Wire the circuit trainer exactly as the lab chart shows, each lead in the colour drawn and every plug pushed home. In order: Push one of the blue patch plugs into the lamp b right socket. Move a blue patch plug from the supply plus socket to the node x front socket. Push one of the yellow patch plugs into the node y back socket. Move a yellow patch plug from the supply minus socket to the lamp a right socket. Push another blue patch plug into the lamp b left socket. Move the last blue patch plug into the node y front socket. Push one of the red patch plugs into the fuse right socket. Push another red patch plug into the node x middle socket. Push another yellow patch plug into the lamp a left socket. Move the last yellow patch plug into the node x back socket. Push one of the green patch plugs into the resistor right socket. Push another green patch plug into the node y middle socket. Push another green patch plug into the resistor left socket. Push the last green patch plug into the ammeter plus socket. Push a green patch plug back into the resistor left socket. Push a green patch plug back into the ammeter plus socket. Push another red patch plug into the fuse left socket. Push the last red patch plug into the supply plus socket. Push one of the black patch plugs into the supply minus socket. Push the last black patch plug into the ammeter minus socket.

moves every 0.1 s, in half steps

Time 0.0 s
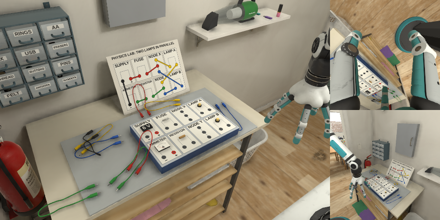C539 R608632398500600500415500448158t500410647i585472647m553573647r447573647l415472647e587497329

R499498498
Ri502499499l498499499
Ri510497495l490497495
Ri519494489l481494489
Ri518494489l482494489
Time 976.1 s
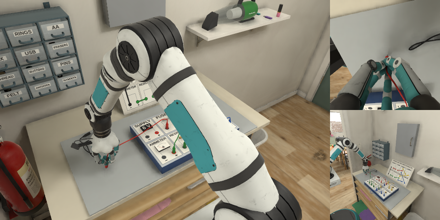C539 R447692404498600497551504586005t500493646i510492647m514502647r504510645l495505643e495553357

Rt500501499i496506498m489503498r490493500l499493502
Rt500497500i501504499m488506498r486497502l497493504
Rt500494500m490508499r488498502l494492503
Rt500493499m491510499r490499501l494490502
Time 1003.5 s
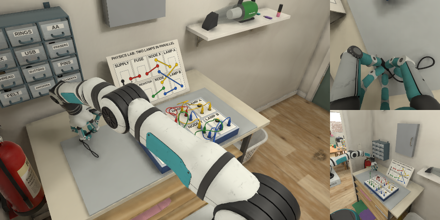C539 R422692447520596522436529429044t500474633i512498640m519526642r481526642l490499640e479596367

hold
hold
Rm503504504r497504504
hold
hold
Rm501501501
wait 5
Rm495494502r505494502
hold
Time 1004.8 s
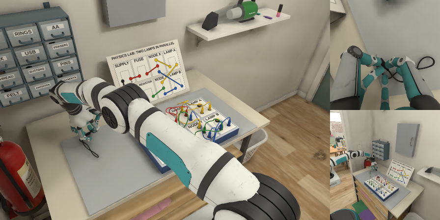C539 R422692447520596522436529429052t500474633i512498640m522531647r478531647l490499640e479596367

Rm495493502r505494502
Rm496493501r505493501
Rm496493501r504493501
Rm495493501r504493501
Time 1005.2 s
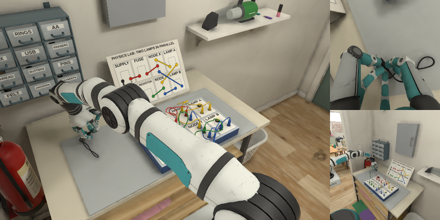C539 R422692447520596522436529429039t500474633i512498640m517522650r484523650l490499640e479596367

Rm495494500r505493500
hold
hold
Rm494492498r506491497
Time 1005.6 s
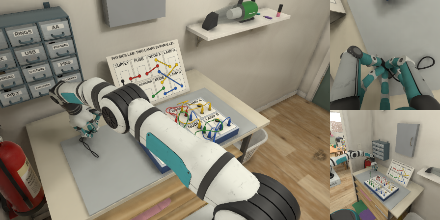C539 R422692447520596522436529429029t500474633i512498640m512517650r488517650l490499640e479596367

Rm494492498r507491497
Rm494491497r506492497
Rm495492497
Rm493490495r506493497
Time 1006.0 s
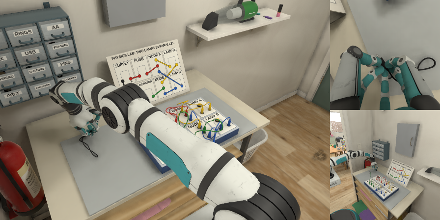C539 R422692447520596522436529429019t500474633i512497640m508511649r492510648l491497640e479596367

Rm492490495r507490495l511502493
hold
hold
Rm495497496r504498497
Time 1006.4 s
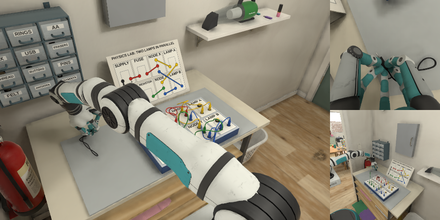C539 R422692447520596522436529429016t500474633i512495641m507508649r493508648l491495640e479596367

Rr505498496
Rm494498496r506499496
Rm492495494r508496494
Rm489492492r510493493
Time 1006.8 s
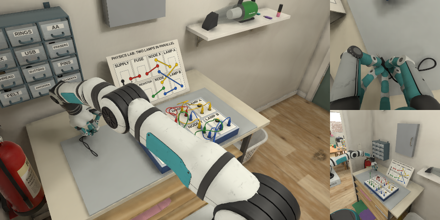C539 R422692447520596522436529429017t500474633i512497641m507510648r493509647l491497640e479596367

Rm487489491r511490493
hold
Rt500498502m498497499r501498500
Rt500509505m496495498r503497499
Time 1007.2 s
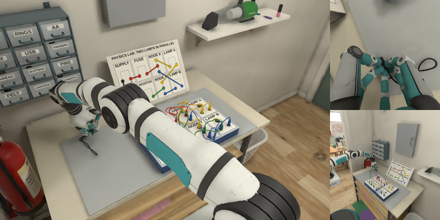C539 R422692447520596522436529429015t500474633i512496641m507509648r494508647l491496640e479596367

Rm494493496r504495497
Rt500510504m491490494r506493495
Rt500510503m489489492r508491494
Rt500510503m488488490r509490492
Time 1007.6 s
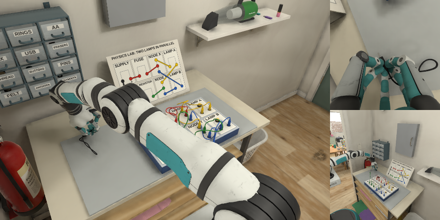C539 R422692447520596522436529429010t500482639i512496641m507508648r494508648l491496641e479596367

Rt500510502r510490491l511505492
hold
hold
Rt500488504m500498499r501499500
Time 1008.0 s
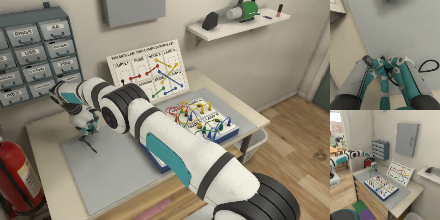C539 R422692447520596522436529429005t500487645i510496640m505508648r495507647l491496640e479596367

Rt500482504m500497497r502499499
Rt500479505m500495497r502498499
Rt500494501m499494496r503496497
Rt500506499m497491495r503494497
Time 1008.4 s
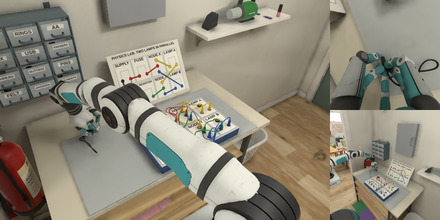C539 R422692447520596522436529429019t500468649i510496640m507508647r495508648l492496640e479596367

Rt500511498m495490494r504492496
Rt500508498i508498500m494489493r504491494l492498500
Rm493489493r504490494
Ri508500500m492490494r504491493l491500500
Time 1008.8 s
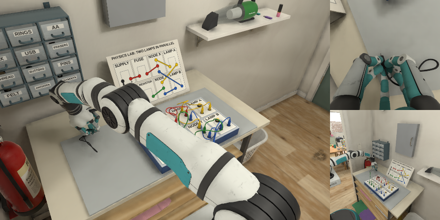C539 R422692447520596522436529429007t500478647i514494640m505503645r495503645l488494640e479596367

Rt500503499i510498502m496498499r502499499l490499502
Rt500506498i505499502m499503501r502503501l495500502
Rt500509496i502499501m500504501r502504501l498500502
Rt500509496i499500501m500503501r501503501l501500501
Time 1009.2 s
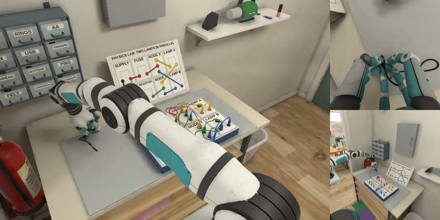C539 R422692447520596522436529429007t500481646i522493641m505505646r495505646l480493642e479596367

Rt500507496
Rt500503498m499500500r501500500
Rt500498500m498499499r502499500
Rt500493503m498498498r503498499
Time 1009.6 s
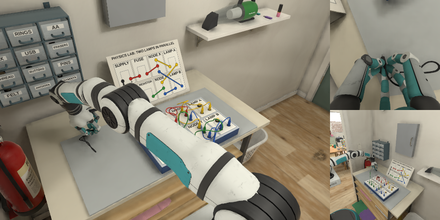C539 R422692447520596522436529429006t500485644i521493642m505508647r494508647l481493642e479596367

Rt500488505m498497498
Rt500491504m499498499r501499499
Rt500498501i499500501m499500499l500500501
Rt500503499i498501502m499500500l501500503
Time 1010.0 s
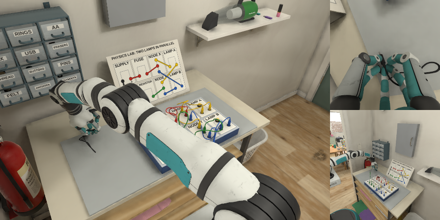C539 R422692447520596522436529429012t500475648i521493642m506506647r495506647l481493642e479596367

Rt500504499i495501502l503501502
Rt500503499l503501502
Rt500512500i492502500m497498498r502498498l508503500
Rt500513500i492503500r503498498l508503500
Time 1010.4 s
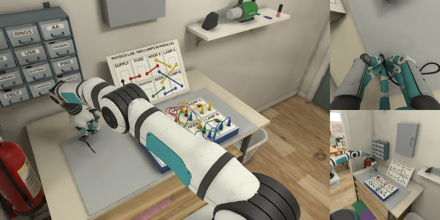C539 R422692447520596522436529429009t500481647i516494644m507507647r493507647l484494645e479596367

Rt500514498i492503500l508503500
Rt500516495i492503499m497496497r503498498l508503499
Rt500520491i492503499m495493495r504495496l506503499
Rt500522489i492503499m493490493r502496498
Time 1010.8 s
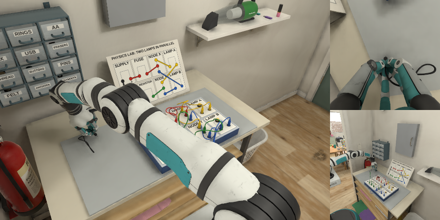C539 R422692447520596522436529429004t500492648i510497646m506509648r495509647l489498647e479596367

Rt500522485m491487490r503494496
Rt500521483i492501498m492485490r504489494
Rt500515487i489499496m493484490r506484491
Rt500499499i497498498m499494498r502493497
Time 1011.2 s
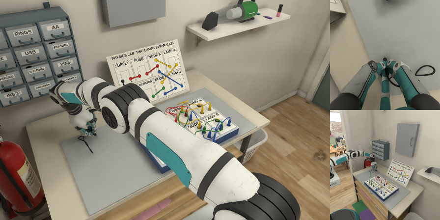C539 R422692447520596522436529429003t500494646i508499647m504510647r494510648l489499647e479596367

Rt500499498m498490495r504489494
Rt500501498i499498498m497487493r507487492l507500498
Rt500505496i496499497m496485491r509486490l511501496
Rt500509495i493502495m494485490r510486489l511502496
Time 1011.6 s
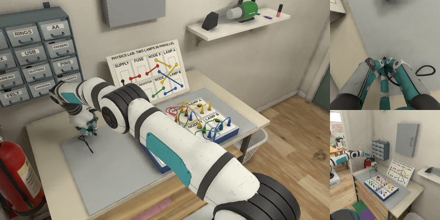C539 R422692447520596522436529429002t500489647i509495647m506505646r495505646l491496647e479596367

Rt500514494i490505493m492486490l513504493
hold
R501494498
R505470495t500507497i494505498m495500498r501499499l502503497
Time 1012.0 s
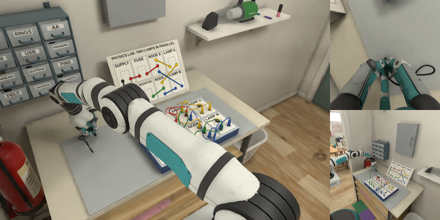C539 R422691447520596522436529429001t500490648i510495647m507505646r496506646l492497647e479596367

R509440489t500510494i492507497m492500497l501503497
R513414486501502502500t500512492i493508497m489500496r501497498l501503497
R514404484499508504500t500514490i490507495m488495493r503494495l505503496
R514398482498512507500t500513490i488505493m489491491r506490493l509502494
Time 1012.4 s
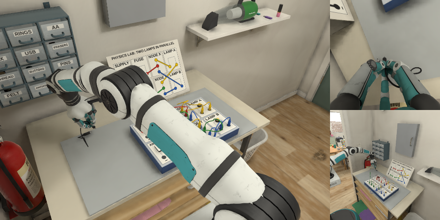C539 R423676444519596521434528431004t500494645i508501647m502511647r492509648l490499646e482580365

R516398481498516507500i487501492m492485490r510487490l513501493
R515400479498518507500
R514400477498520507500t500498502i499495499m503492498r506495497l505500499
R514400475496522509500t500498503i499492499m505488497r511493495l508501498
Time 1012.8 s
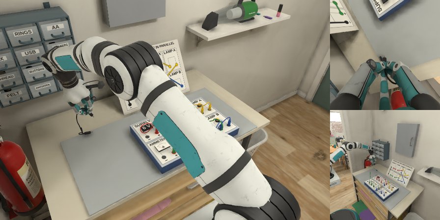C539 R426655440516597518424524440003t500494645i507501646m502510647r491508647l490497647e487565361

R513400473496522509500t500498504i499490499m505485495r512494495l510502497
R515400473497524511500t500501502i496491497m502483493r513493494l511503495
R515400471500524515500t500506498i493497495m497485491r511491492l513504492
R517400470502524516500t500511493i490505494m489489491r507490493l511504492
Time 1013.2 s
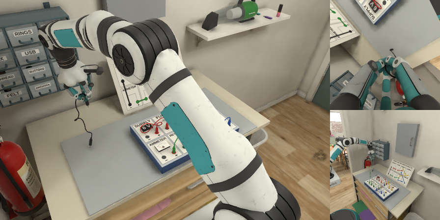C539 R428636435511598515414517452003t500488650i510490647m512500646r501506645l494497647e494551355

R516402469500526516500
R520406461500526516500t500505495i497510499m490507500r492500501l499500500
R524414452498524515500t500508492m489507499r486499502l497498500
R530428436494524510500t500512490m489506499r485499502l497497500
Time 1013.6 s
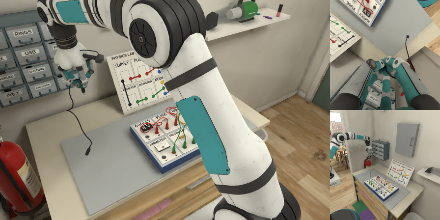C539 R432614426500599515404505471002t500490647i511493648m509504646r498507646l492499646e504538346

R537446423489524505500t500509494m487503497r485498501l499496499
R541464414489522505500t500503499m485500494r495496499l504498497
R544476411491520507500t500500502m488494493r505497498l507501497
R546486411490518503500
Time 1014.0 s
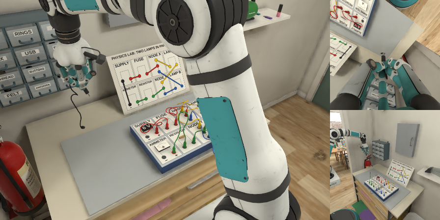C539 R439606408497600509401499487005t500495644i511498648m498511645r485506647l489494647e515528333

R547494414487516499500t500499502m506493500r513498498l505504499
R539500425487512497500t500499501m509490499r517499496
R534502437488510495500m508489498r517498495l506506497
R528502451m506488497r518496493l505504497
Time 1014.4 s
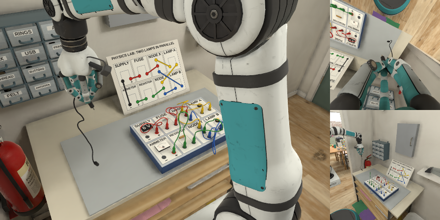C539 R447605391499600501400499497002t500493646i512496648m506507647r494507648l490496648e523523325

R521502465498502499500m499495497r513495493l504502497
R513500480m496497497r504496497
Rm494499497r499497498l505501497
Rm494498498
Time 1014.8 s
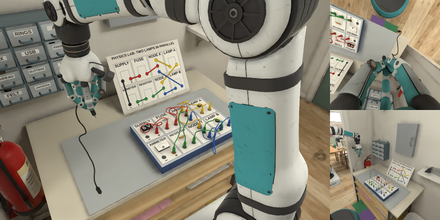C539 R450606386500600501400500498002t500493646i513495649m509507647r497508647l488497648e526522322

Rm495498498r499497499
hold
hold
hold
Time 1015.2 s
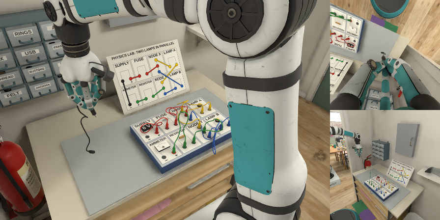C539 R450606387500600500400500498002t500493646i512496649m507508648r496508647l488497648e526522322

hold
hold
hold
hold
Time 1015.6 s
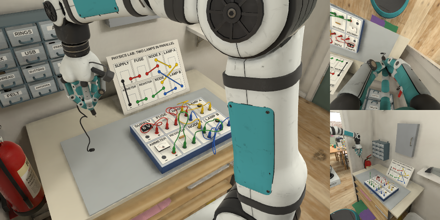C539 R450606387500600500400500498002t500493646i512496649m507508648r495508647l488497648e526522322

hold
hold
hold
hold
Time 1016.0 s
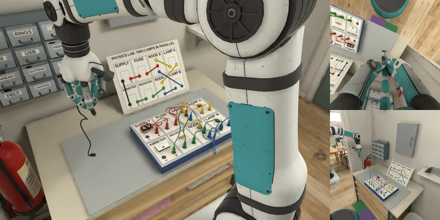C539 R450606387500600500400500498002t500493646i512496649m507508648r495508647l488497648e526522322

hold
hold
hold
hold
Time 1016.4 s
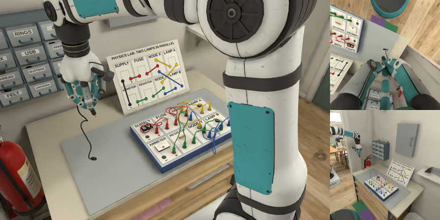C539 R450606387500600500400500498002t500493646i512496649m507508648r495508647l488497648e526522322

hold
hold
hold
hold
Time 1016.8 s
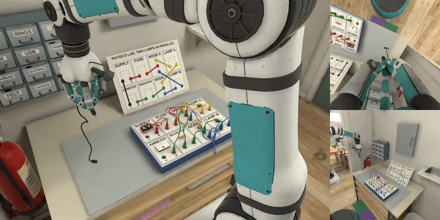C539 R450606387500600500400500498002t500493646i512496649m507508648r495508647l488497648e526522322

hold
hold
hold
hold
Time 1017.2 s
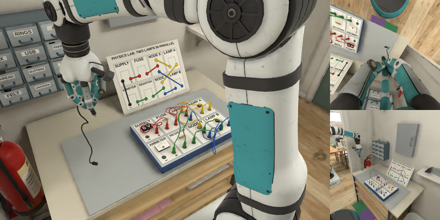C539 R450606387500600500400500498002t500493646i512496649m507508648r495508647l488497648e526522322

hold
hold
hold
hold
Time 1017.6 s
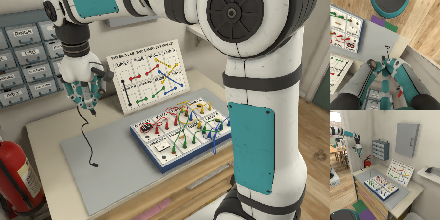C539 R450606387500600500400500498002t500493646i512496649m507508648r495508647l488497648e526522322

hold
hold
hold
hold
